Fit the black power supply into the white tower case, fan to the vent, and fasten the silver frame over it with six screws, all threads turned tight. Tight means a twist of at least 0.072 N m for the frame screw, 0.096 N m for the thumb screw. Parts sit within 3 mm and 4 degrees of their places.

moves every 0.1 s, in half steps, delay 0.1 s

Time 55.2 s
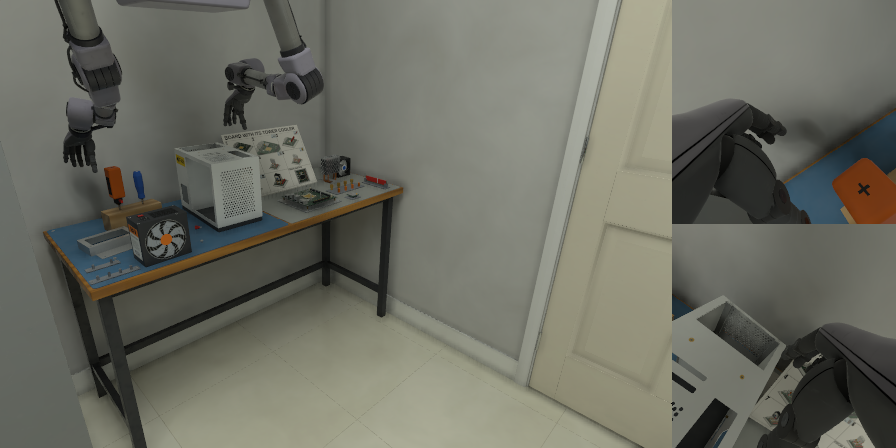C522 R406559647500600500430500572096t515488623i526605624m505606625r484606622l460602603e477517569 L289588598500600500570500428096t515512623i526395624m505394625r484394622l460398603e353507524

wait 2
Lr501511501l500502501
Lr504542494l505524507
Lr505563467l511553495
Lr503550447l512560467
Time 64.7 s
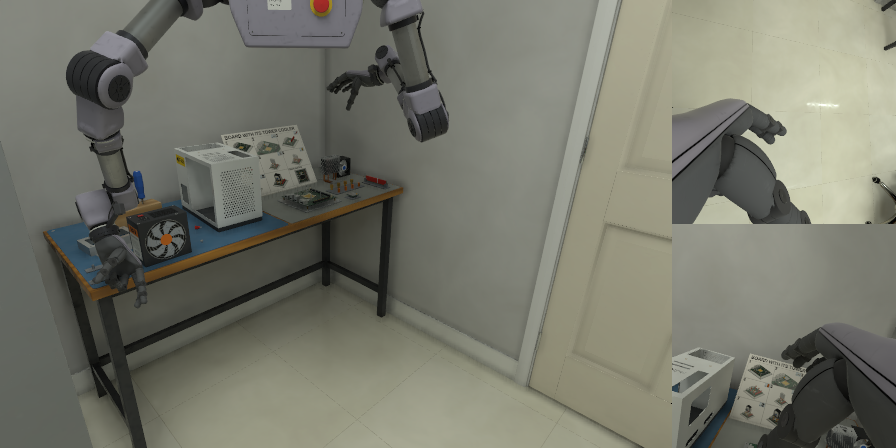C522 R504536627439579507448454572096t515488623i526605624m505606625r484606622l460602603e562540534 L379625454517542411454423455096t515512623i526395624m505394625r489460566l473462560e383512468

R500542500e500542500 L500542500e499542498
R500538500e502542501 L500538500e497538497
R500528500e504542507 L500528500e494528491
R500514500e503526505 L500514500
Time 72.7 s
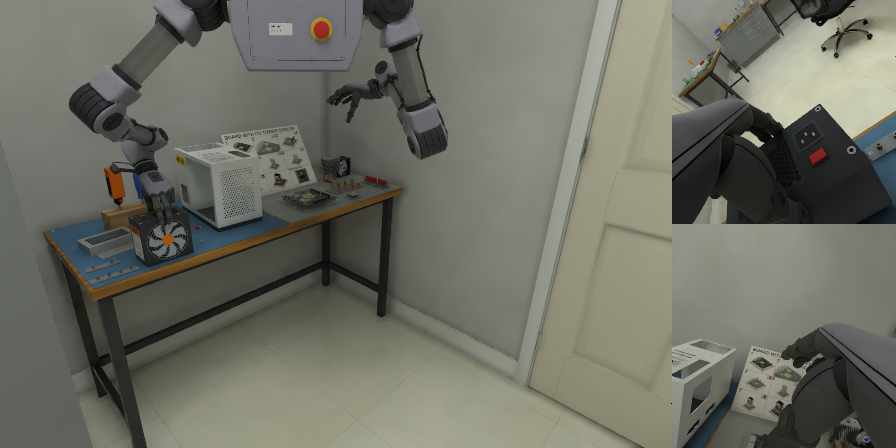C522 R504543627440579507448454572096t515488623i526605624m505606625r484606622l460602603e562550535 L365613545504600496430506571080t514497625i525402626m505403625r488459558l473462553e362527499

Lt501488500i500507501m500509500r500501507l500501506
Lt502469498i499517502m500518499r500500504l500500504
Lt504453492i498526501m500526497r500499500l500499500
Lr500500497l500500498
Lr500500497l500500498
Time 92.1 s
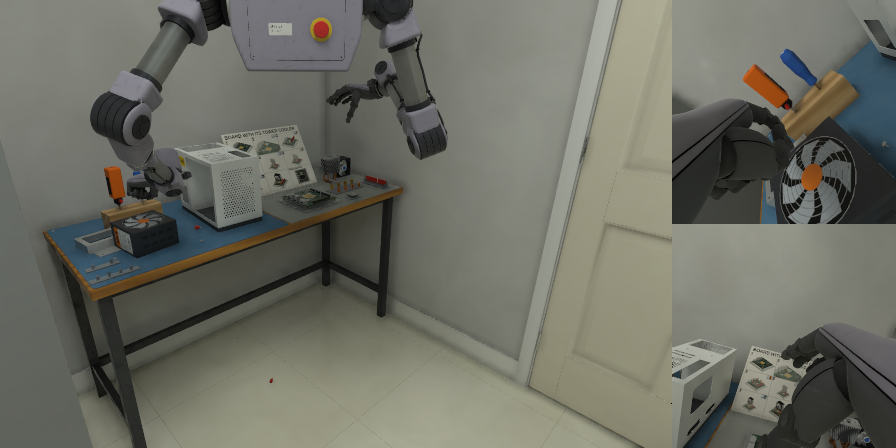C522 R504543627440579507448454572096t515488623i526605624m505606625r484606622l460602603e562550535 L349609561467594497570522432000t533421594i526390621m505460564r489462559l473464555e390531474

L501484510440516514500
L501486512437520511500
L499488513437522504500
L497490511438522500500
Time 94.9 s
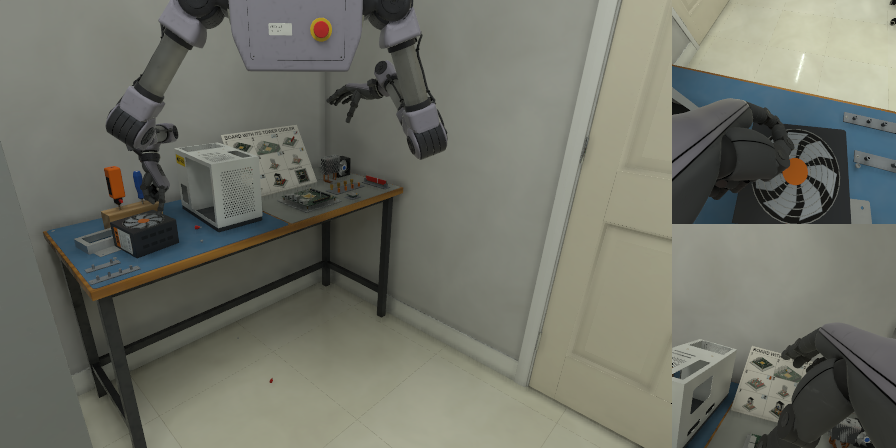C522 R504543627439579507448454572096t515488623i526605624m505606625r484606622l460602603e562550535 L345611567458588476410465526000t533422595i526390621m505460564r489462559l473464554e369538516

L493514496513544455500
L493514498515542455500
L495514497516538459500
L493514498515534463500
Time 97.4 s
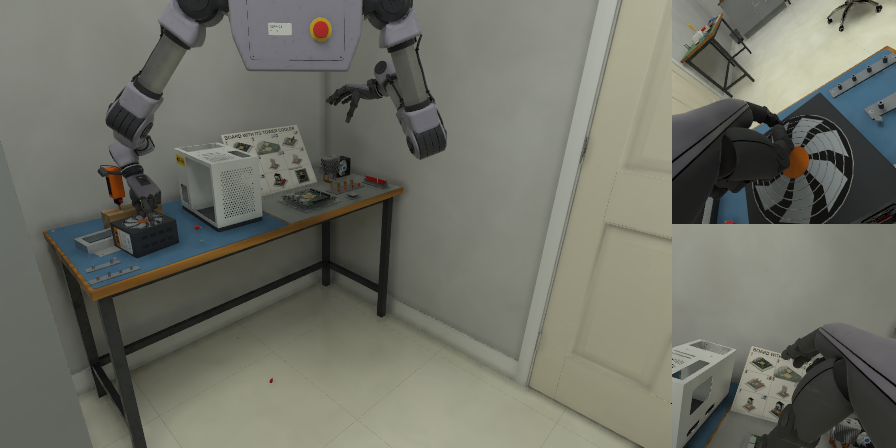C522 R503543627439579507448454572096t515488623i526605624m505606625r484606622l460602603e562550535 L344622567497600502421497561000t533422595i527386620m505460564r489462559l473464554e368537525

L505512497503500503500
Li499506503
Li499507503
Li499508503
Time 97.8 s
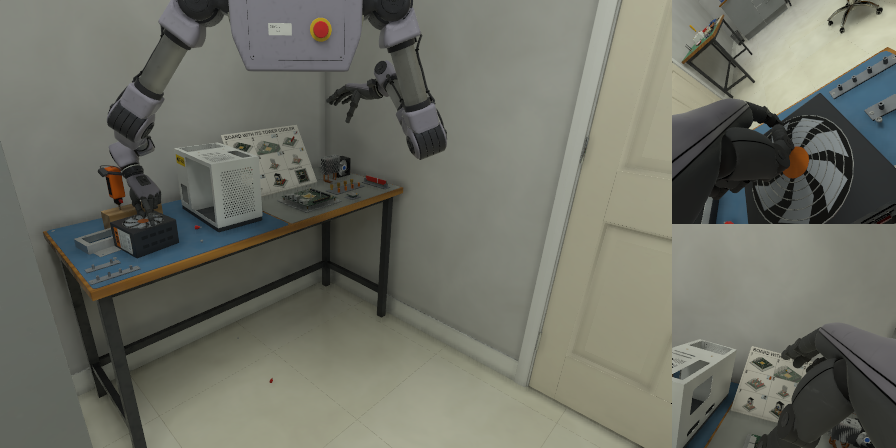C522 R503543627439579507448454572096t515488623i526605624m505606625r484606622l460602603e562550535 L344622567497600501421497561000t533422595i527387620m505460564r489462559l473464554e368537525

L505516495
L507520494505500505500i499508503
L509524494508500506500i499509503
L510526491
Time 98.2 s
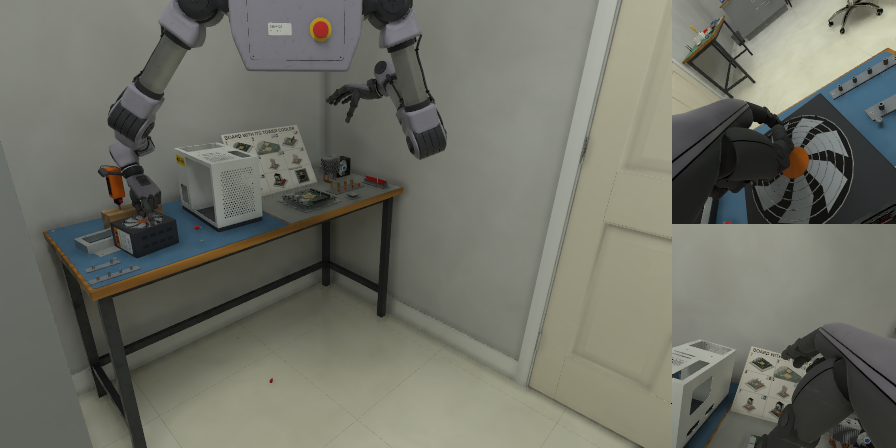C522 R503543627439579507448454572096t515488623i526605624m505606625r484606622l460602603e562550535 L344622567497600501421497561000t533422595i527387620m505460564r489462559l473464554e368538526

L512528491i499511504
L513530488508500508500
L515530488i499511504
L517532487511500510500i499512504
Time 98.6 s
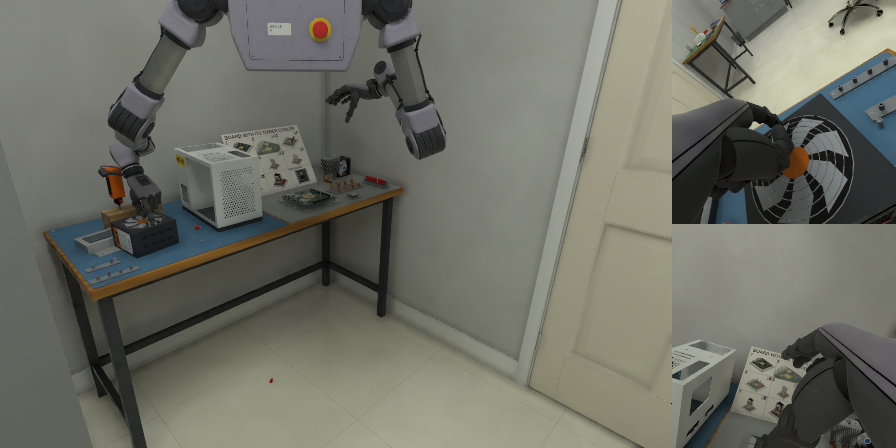C522 R503543627439579507448454572096t515488623i526605624m505606625r484606622l460602603e562550535 L345622567498600500421498561000t533422595i527388620m505460564r489462559l473464554e368538526

L517534487i499512504
L517536485i499512504
hold
Li499512504
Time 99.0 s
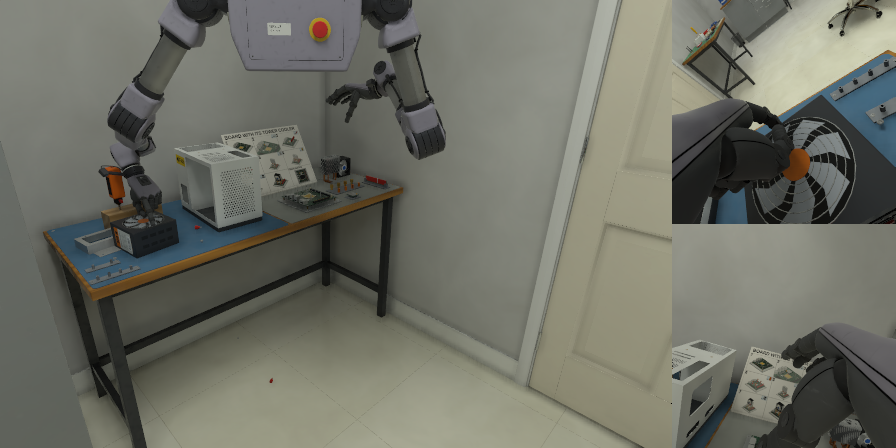C522 R503543627439579507448454572096t515488623i526605624m505606625r484606622l460602603e562550535 L345622566498600499421499562000t533422595i527389621m505460564r489462559l473464554e369538525

L515536488513498511500
hold
hold
L517536487i499511504
L519536485
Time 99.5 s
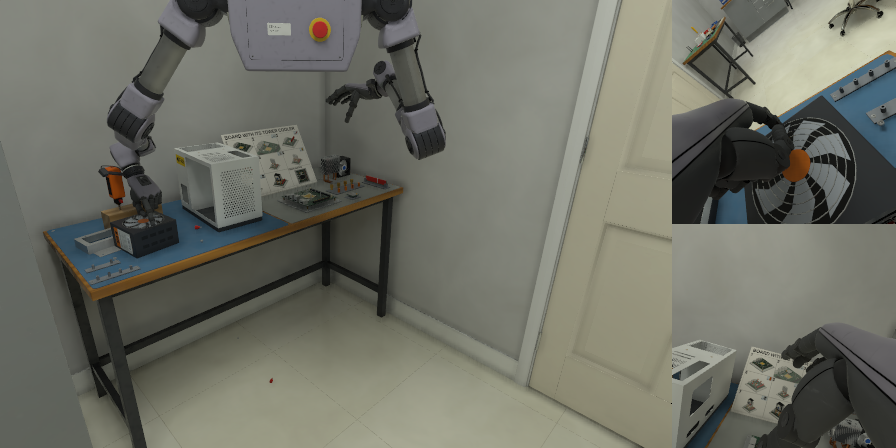C522 R503543627439579507448454572096t515488623i526605624m505606625r484606622l460602603e562550535 L345622566498600500421498561000t533422595i526390621m505460564r489462559l473464554e368538525

L521536484516500512500i499511504
L521536484
L522536482516498512500
L522536482516498514500i499508503
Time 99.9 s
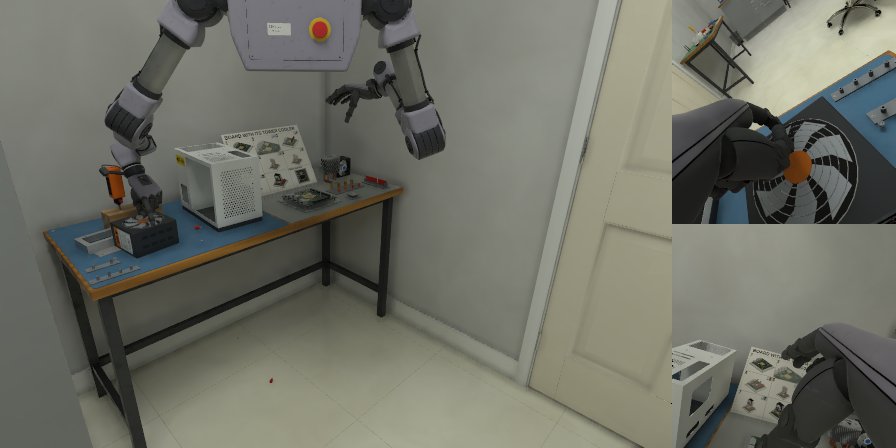C522 R503543627439579507448454572096t515488623i526605624m505606625r484606622l460602603e562550535 L346622566497600500421497562000t533422595i526392622m505460564r489462559l473464554e368537522

L522536482519498516500
L523536484519500518500i499508503
L519534485519500518500
L515530488519500518500
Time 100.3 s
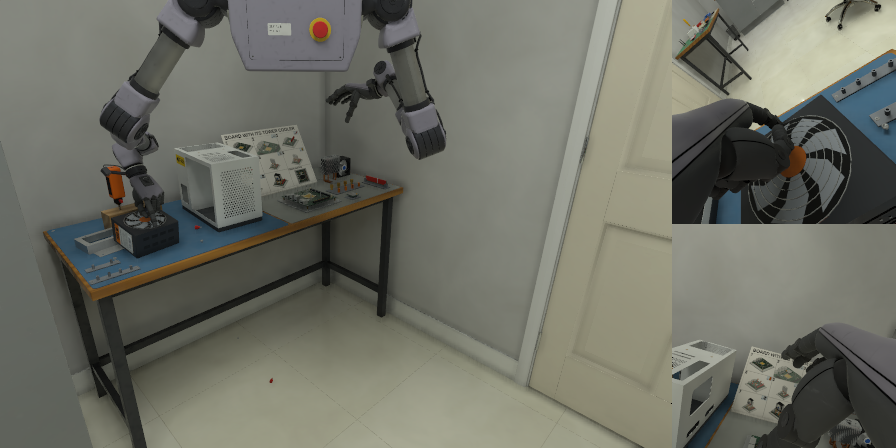C522 R503543627439579507448454572096t515488623i526605624m505606625r484606622l460602603e562550535 L348622564492600504421492561000t533422595i527385620m505460564r489462559l473464554e368537516

L511528489520500520500i498515505
L511524493520500520500i498518506
L507506496516500514500i500501500
L499496498i500497499
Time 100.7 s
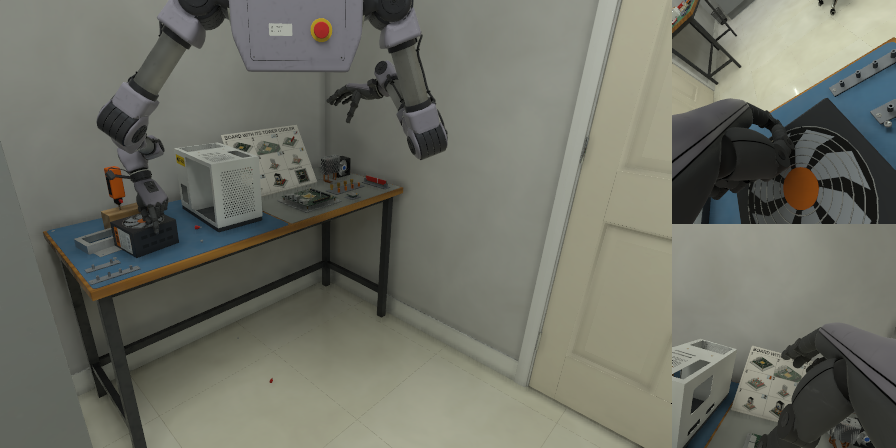C522 R504542627440579507448454572096t515488623i526605624m505606625r484606622l460602603e563550535 L350625562484598511422481560000t533422595i525399624m505460564r489462559l473464554e368536509

L499498498505500505500i500496499
L502500499503500503500i501494498
hold
hold
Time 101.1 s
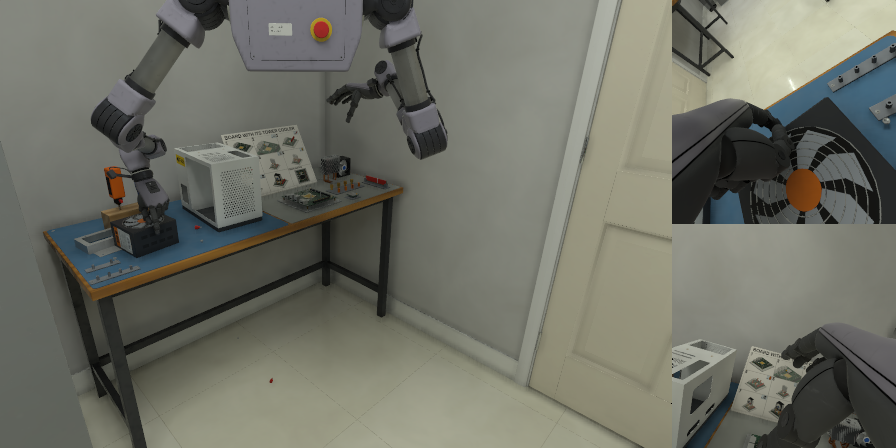C522 R504542627440579507448454572096t515488623i526605624m505606625r484606622l460602603e562550535 L350625562481597515423476559000t533422595i526392622m505460564r489462559l473464554e368535507

Li500498499
hold
L500500500
L500490500
L500480500
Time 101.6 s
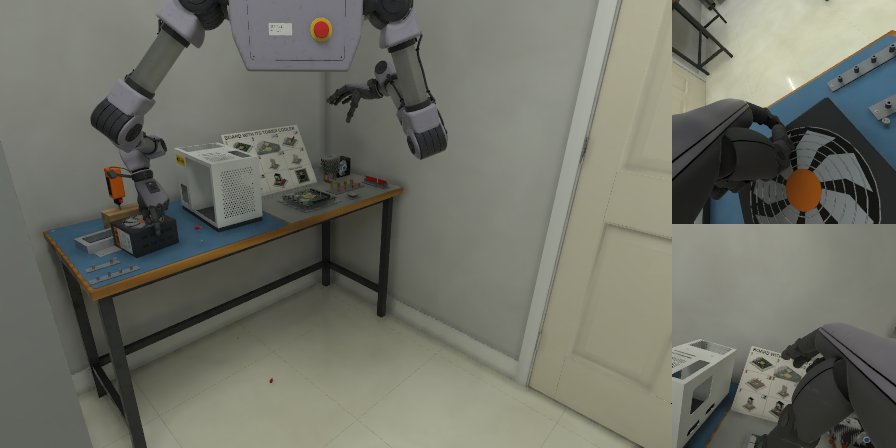C522 R504542627440579507448454572096t515488623i526605624m505606625r484606622l460602603e562550535 L350623562481597515423476559000t533422595i526390621m505460564r489462559l473464554e368535507

L500470500
L502464499
L512450499501496498500
L528442497505490497500
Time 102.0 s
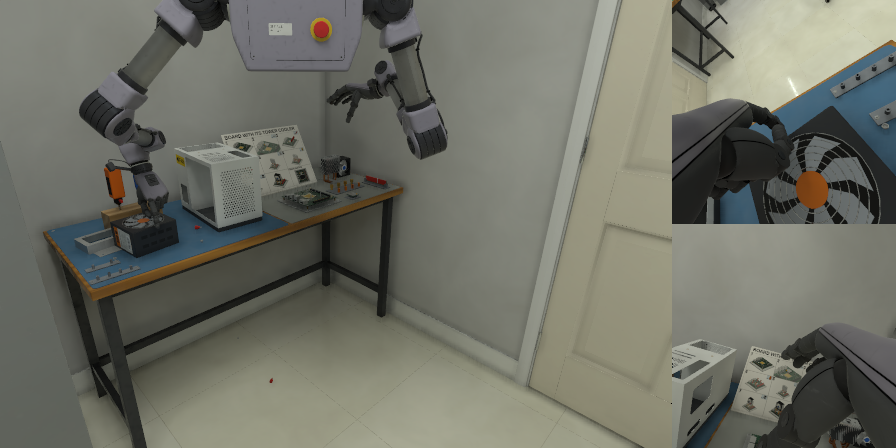C522 R504542627439579507448454572096t515488623i526605624m505606625r484606622l460602603e562550535 L352614562481597515422476558000t533422595i526390621m505460564r489462559l473464554e362528503

L560462492510480491500
L593496490515470486500
L607514488518466483500
L597516491516468483500
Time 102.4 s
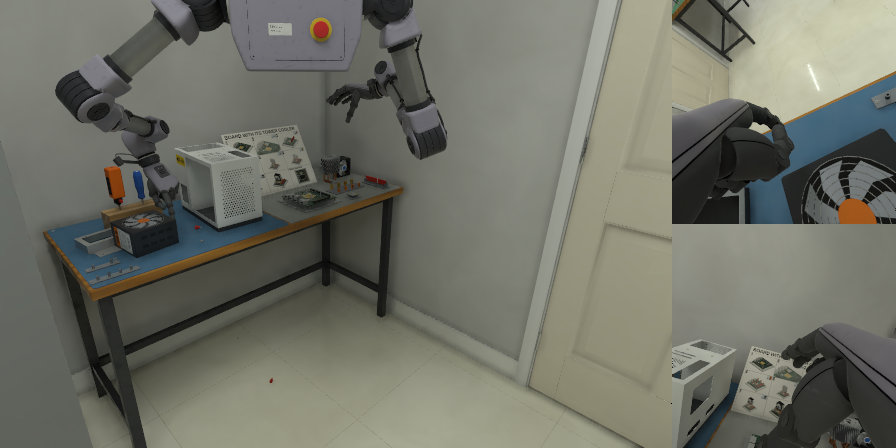C522 R504543627440579507448454572096t515488623i526605624m505606625r484606622l460602603e562550535 L368612561485597521412477541000t533422595i526390621m505460564r489462559l473464554e359521494

L571512494513476488500
L548510495510484491500
L524506498
L508502500501498498500
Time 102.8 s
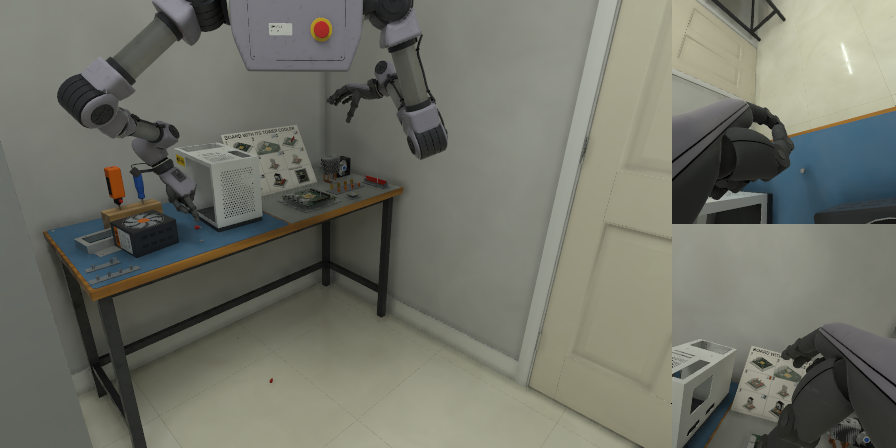C522 R504543627440579507448454572096t515488623i526605624m505606625r484606622l460602603e562550535 L379614560488596526406480528000t533422595i526390621m505460564r489462559l473464554e364522488

hold
hold
hold
B498502506
B494506515
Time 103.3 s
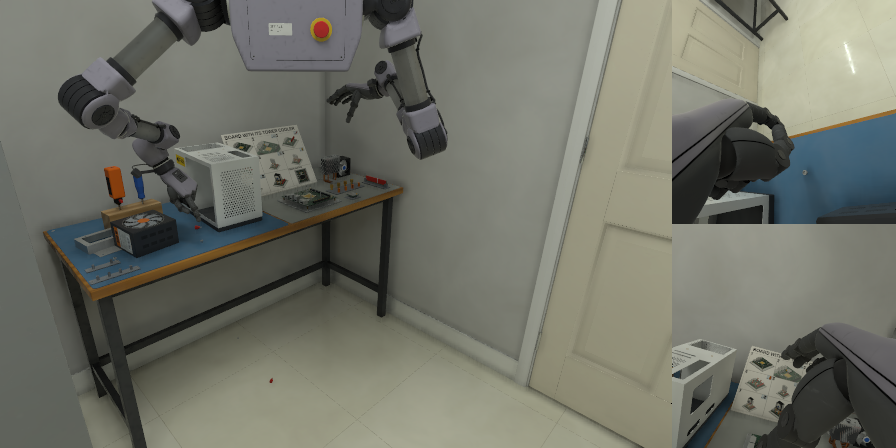C522 R503542627440579507448454572096t515488623i526605624m505606625r484606622l460602603e562550535 L379614560488596526406481527000t533422595i526390621m505460564r489462559l473464554e364522488

B489511527
B484515539
B480519550
B477522558
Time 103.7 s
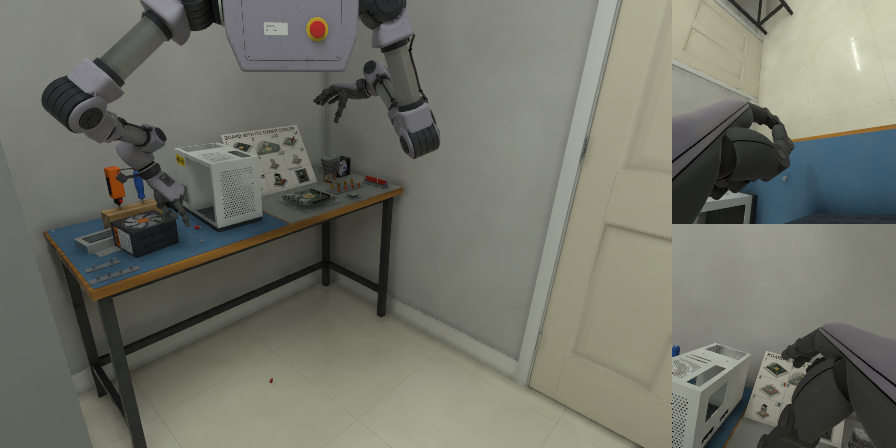C522 R483543621439579499439454565096t515488623i526605624m505606625r484606622l460602603e555550537 L368614540485596524403481516000t533422595i526390621m505460564r489462559l473464554e363522470

B473525566
B471526572
B468528579
B466530581
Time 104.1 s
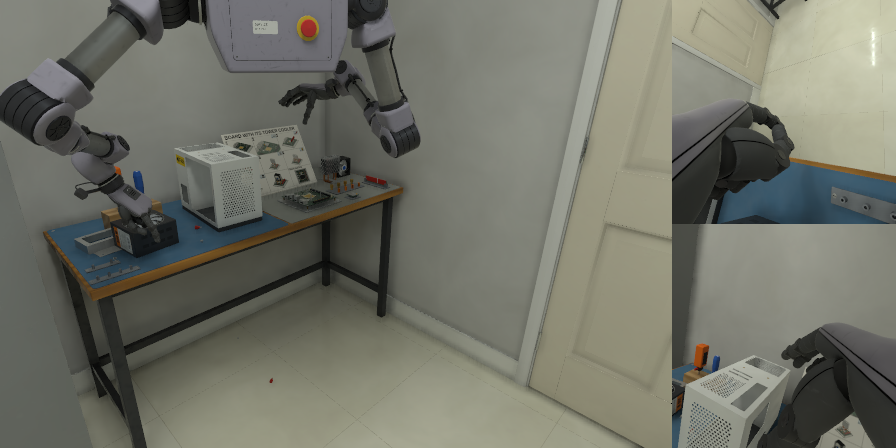C522 R457543609440579488428454553096t515488623i526605624m505606625r484606622l460602603e541550540 L358614508481596521402481498000t533422595i526390621m505460564r489462559l473464554e366522435

B465531584
B466530582
B466530582
B468529578
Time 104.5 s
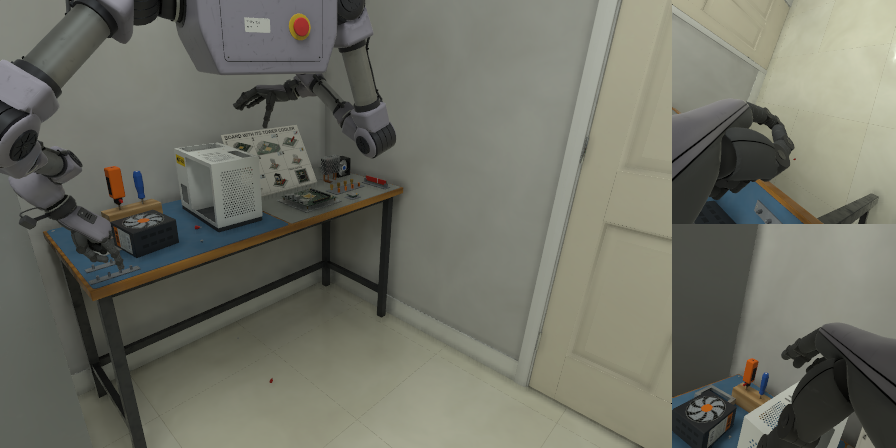C522 R425543586445579474418454534096t515488623i526605624m505606625r484606622l460602603e524550538 L354614465477596516405481475000t533422595i526390621m505460564r489462559l473464554e378522395

B470527574
B473524566
B476521558
B480518549
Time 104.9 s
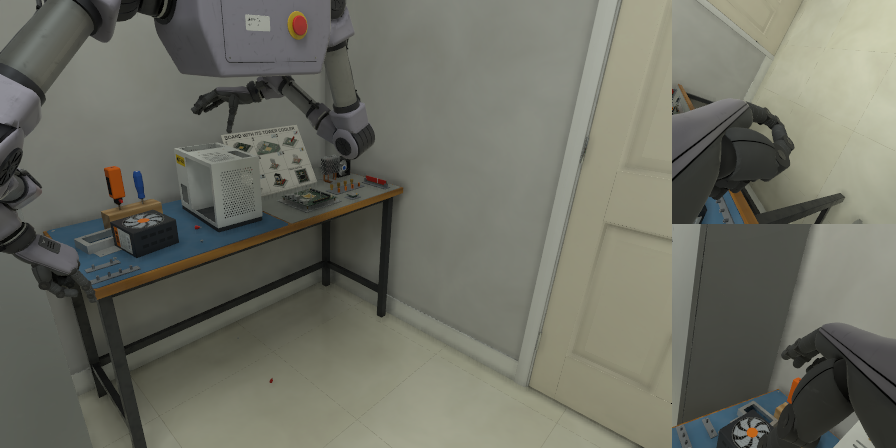C522 R404543562451579464413454517096t515488623i526605624m505606625r484606622l460602603e510550534 L358614428474596511412481456000t533422595i526390621m505460564r489462559l473464554e396522365

B485515540
B489512530
B493507518
hold
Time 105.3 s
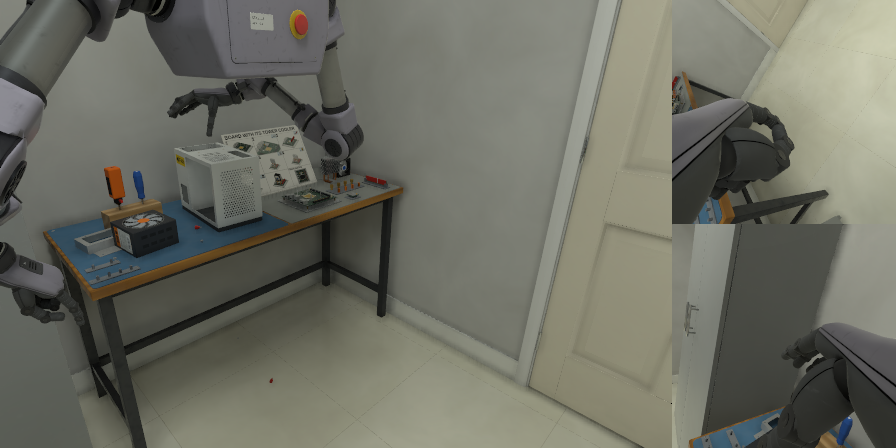C522 R396543549454579460412454509096t515488623i526605624m505606625r484606622l460602603e504550532 L362614412473596509416481449000t533422595i526390621m505460564r489462559l473464554e406522353

hold
hold
hold
hold
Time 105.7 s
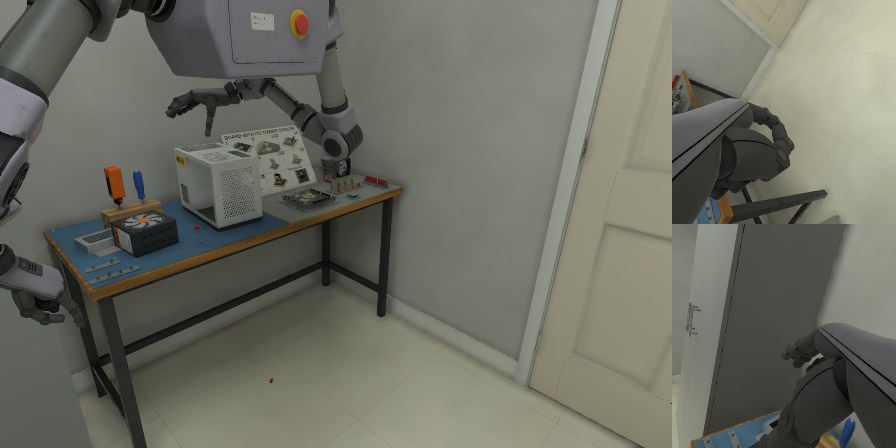C522 R396543550454579460412454509096t515488623i526605624m505606625r484606622l460602603e504550532 L362614412473596509416481449000t533422595i526390621m505460564r489462559l473464554e406522353

hold
hold
R500506500 L500506500
R500518500e500518500 L500518500e500518500
R500534500e501536502 L500534500e498532499
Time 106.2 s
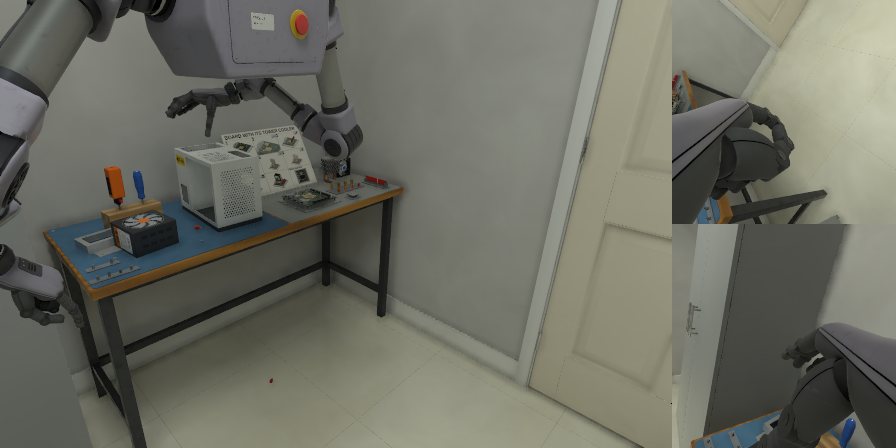C522 R396543550454579460412454509096t515488623i526605624m505606625r484606622l460602603e504551532 L362615412473596509416481449000t533422595i526390621m505460564r489462559l473464554e407524354

R500548500e500548500 L500548500e500546500
R500554500e501546496 L500556500e506556507
R500554500e501546496 L500554500e506554507
R500546500e499546498 L502546499e502546501
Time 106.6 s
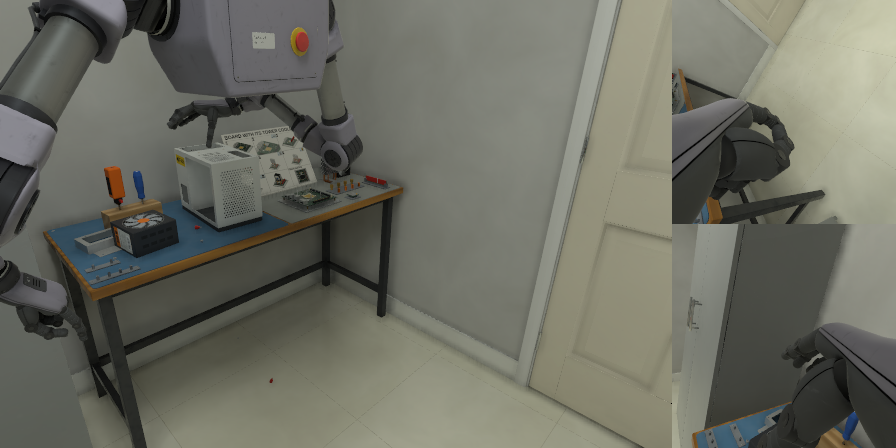C522 R396554550454579460412454509096t515488623i526605624m505606625r484606622l460602603e504561531 L362625412473596509416481449000t533422595i526390621m505460564r489462559l473464554e407535355

R500542500e500544500 L500542500e499542498
R500542500e501544502 L500542500e499542498
R500544500e500544500 L500544500e500544500
R500542500e498544501 L500542500e499542498
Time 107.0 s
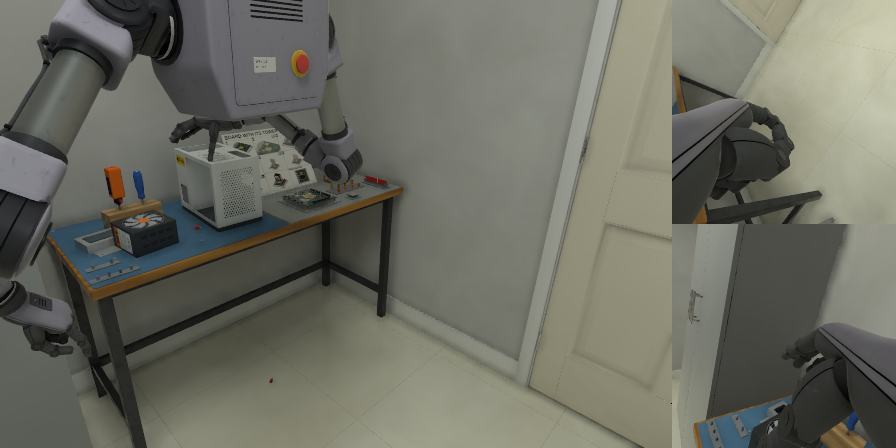C522 R396564550454579460412454509096t515488623i526605624m505606625r484606622l460602603e505570531 L363636412473596509416481449000t533422595i526390621m505460564r489462559l473464554e407544354

R500532500e499542504 L500532500e494534493
R500518500e498530509 L500520500e491518490
hold
hold
